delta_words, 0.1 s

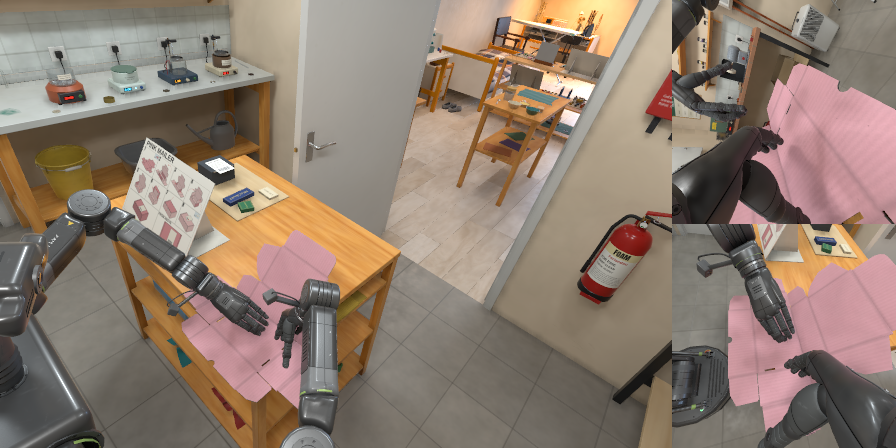R -39 828 563, -19 89 -42, -22 38 90, 96, tips 15 -12 123, 21 106 124, 4 106 125, -13 107 122, -28 104 102. L -158 921 715, 37 85 37, -74 3 67, 96, tips 15 12 123, 21 -105 124, 4 -106 125, -13 -107 122, -28 -104 102. Base. Camera 1807, 7 60 79, 99 -11 0

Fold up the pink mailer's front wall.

R left 20 down 2 near 7 tipnear 1 ccw 11t500500500r500500500 L right 1 away 1 tipnear 2 tipleft 1t500500500i500500500m500500500 B500500500
